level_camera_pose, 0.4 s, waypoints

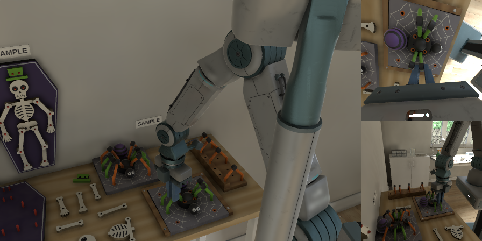R -5 772 837, 2 100 -1, 66 -2 -75, 13. Base. Camera 846, 1 52 85, 100 -2 0
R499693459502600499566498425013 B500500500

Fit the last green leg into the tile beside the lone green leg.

R499693459502600500566499425024
